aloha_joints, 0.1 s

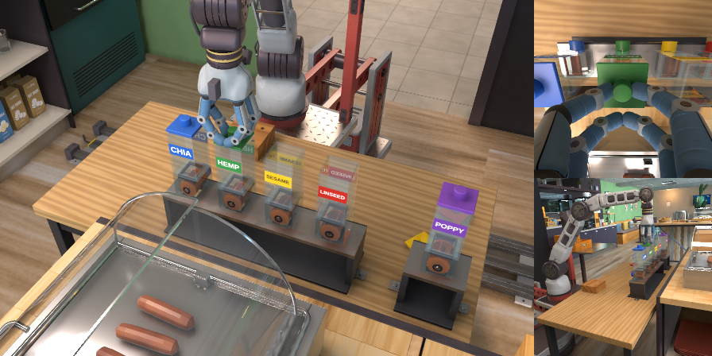R joints -21 29 58 0 92 -77, 896 222 286, 2 1 -100, -15 99 0, 16, tips 19 -16 146, 18 16 146, -18 5 143, -18 -6 143. Torso joints 223. Base. Camera 1538 699 865, -65 -40 -65, -52 86 -1
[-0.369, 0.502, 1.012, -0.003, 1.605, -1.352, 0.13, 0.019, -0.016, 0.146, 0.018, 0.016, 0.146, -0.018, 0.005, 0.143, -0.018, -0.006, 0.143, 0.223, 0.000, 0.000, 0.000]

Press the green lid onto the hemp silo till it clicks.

[-0.369, 0.498, 1.045, -0.003, 1.577, -1.352, 0.00, 0.019, 0.002, 0.139, 0.018, -0.010, 0.134, -0.018, -0.010, 0.135, -0.018, 0.009, 0.135, 0.223, 0.000, 0.000, 0.000]
